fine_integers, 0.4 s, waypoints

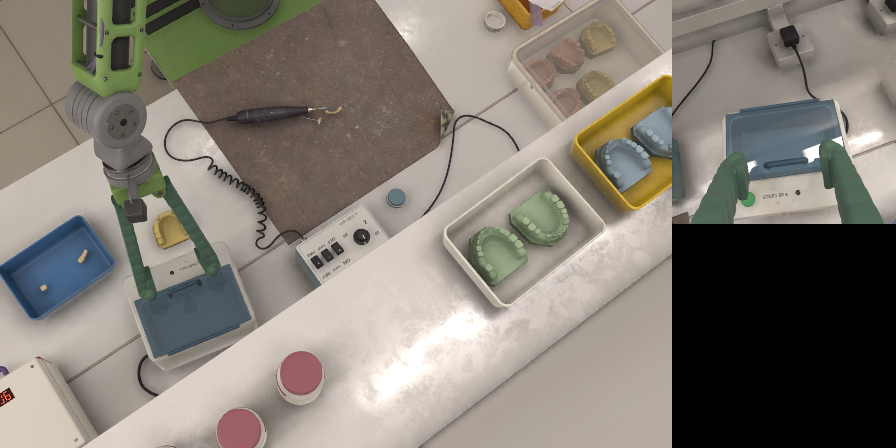R 673 -499 192, 45 -9 -89, -21 -98 -1, 78. Camera 1014 -530 1356, -22 23 -95, 58 81 6
67300,-49931,19153,29905,-3210,7368,7831

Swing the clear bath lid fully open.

68787,-50335,16112,29812,-3171,7450,7831
